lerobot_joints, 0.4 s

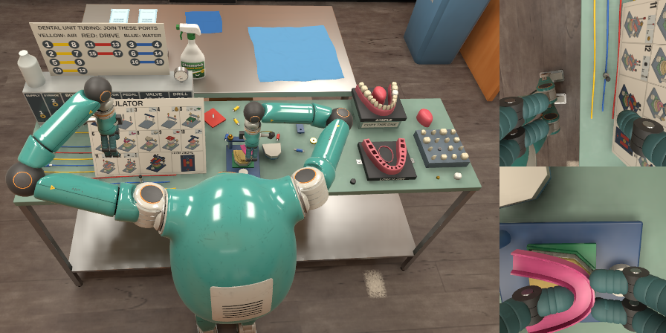R joints 85 57 -62 125 -91 95 90, 367 -125 82, -1 0 -100, -100 9 1, 10, tips 0 -15 130, 12 13 131, -12 13 131. L joints 98 105 -45 124 -53 110 45, 287 334 309, 0 0 -100, 99 -13 0, 53, tips 0 36 145, 12 -34 147, -12 -35 147. Torso joints 463. Base. Camera -619 120 1387, 57 -14 -81, -17 -98 6
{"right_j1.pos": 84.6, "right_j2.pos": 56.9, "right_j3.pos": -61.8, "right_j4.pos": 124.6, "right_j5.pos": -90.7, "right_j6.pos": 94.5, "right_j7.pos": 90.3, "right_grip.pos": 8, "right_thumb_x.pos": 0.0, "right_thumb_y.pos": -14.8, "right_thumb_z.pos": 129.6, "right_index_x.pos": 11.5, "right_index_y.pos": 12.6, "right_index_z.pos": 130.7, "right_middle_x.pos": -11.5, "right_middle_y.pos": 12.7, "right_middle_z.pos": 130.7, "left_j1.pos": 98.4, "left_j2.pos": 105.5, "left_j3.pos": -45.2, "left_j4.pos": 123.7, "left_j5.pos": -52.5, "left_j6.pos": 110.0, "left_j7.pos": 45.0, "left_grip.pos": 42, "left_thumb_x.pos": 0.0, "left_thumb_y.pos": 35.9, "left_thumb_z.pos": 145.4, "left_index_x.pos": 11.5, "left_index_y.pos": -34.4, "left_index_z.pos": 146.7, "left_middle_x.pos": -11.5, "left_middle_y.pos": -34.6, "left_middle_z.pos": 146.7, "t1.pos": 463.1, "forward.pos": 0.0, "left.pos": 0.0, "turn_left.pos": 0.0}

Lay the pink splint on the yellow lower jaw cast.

{"right_j1.pos": 84.2, "right_j2.pos": 56.5, "right_j3.pos": -62.1, "right_j4.pos": 124.5, "right_j5.pos": -91.5, "right_j6.pos": 94.3, "right_j7.pos": 92.8, "right_grip.pos": 0, "right_thumb_x.pos": 0.0, "right_thumb_y.pos": -9.1, "right_thumb_z.pos": 126.4, "right_index_x.pos": 11.5, "right_index_y.pos": 7.1, "right_index_z.pos": 128.2, "right_middle_x.pos": -11.5, "right_middle_y.pos": 7.0, "right_middle_z.pos": 128.0, "left_j1.pos": 98.4, "left_j2.pos": 105.5, "left_j3.pos": -45.2, "left_j4.pos": 123.7, "left_j5.pos": -52.5, "left_j6.pos": 110.0, "left_j7.pos": 45.0, "left_grip.pos": 42, "left_thumb_x.pos": 0.0, "left_thumb_y.pos": 36.2, "left_thumb_z.pos": 145.4, "left_index_x.pos": 11.5, "left_index_y.pos": -34.7, "left_index_z.pos": 146.7, "left_middle_x.pos": -11.5, "left_middle_y.pos": -34.6, "left_middle_z.pos": 146.9, "t1.pos": 463.1, "forward.pos": 0.0, "left.pos": -0.1, "turn_left.pos": 0.0}
